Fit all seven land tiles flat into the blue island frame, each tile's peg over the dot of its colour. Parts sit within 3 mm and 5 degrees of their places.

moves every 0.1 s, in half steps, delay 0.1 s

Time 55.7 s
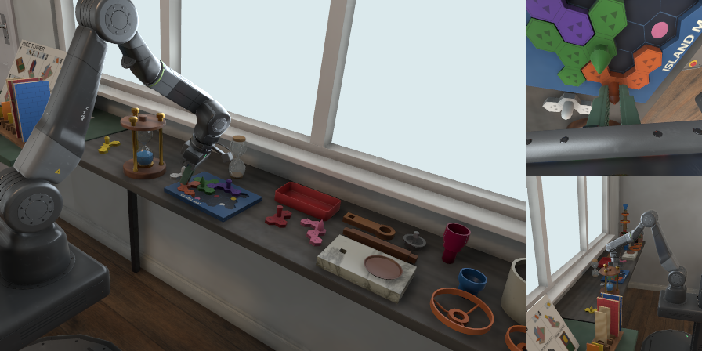C526 R454645533464593511471500404012e418527488

hold
hold
hold
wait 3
R496470498
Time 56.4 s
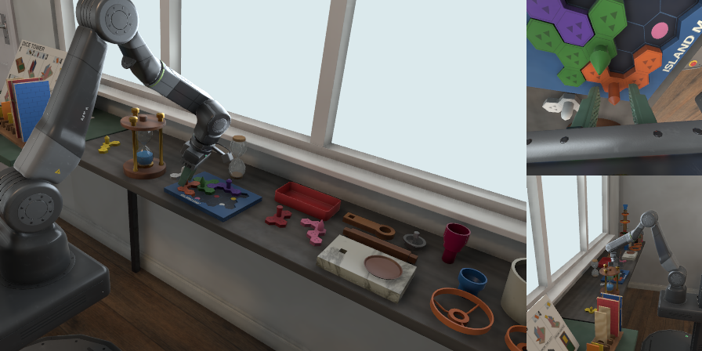C526 R454646532464593511471500404036e418527488

R488442497500502500500
R457438490500510500500
R425452484501518502500
R404470480501522502500
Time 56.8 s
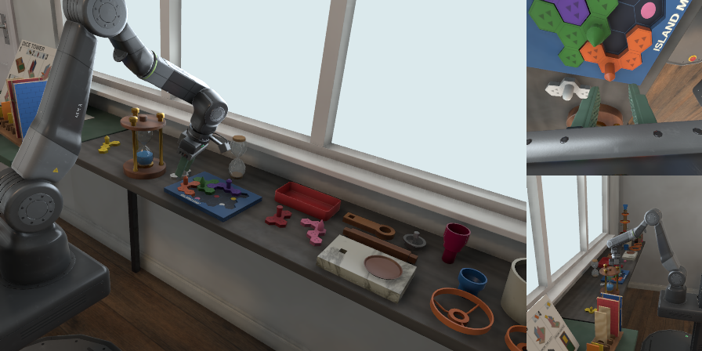C526 R449636532465593512468500405036e412522482

R397488478500526500500
R397496478500526500500
R397498478501524502500
R397498481501524502500
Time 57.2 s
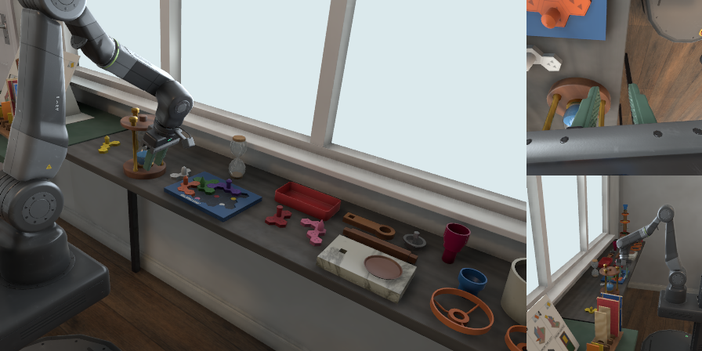C526 R427632527468593519451501413036e396515469

R397498484500526503500
R397500491500526503500
R396500499501524502500
R397498514501524502500
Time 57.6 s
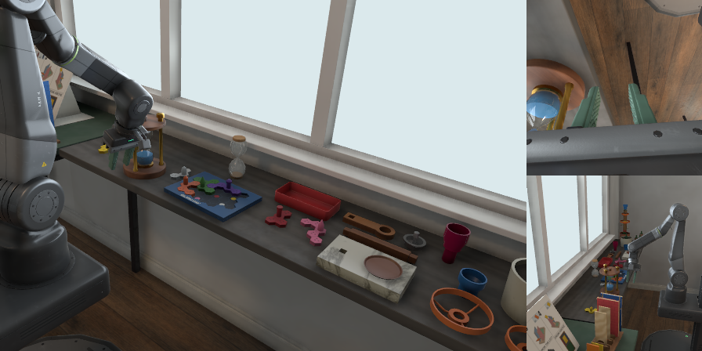C526 R404633524471592525434500424036e384512455

R401498528501524502500
R410498547501524502500
R422498565501526502500
R439500585501526502500
